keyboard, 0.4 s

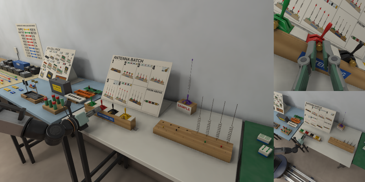R -212 416 703, 55 0 83, 70 -54 -46, 10. Base. Camera 476, -1 41 91, 100 2 0

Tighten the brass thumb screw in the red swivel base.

> i29 j43 x4
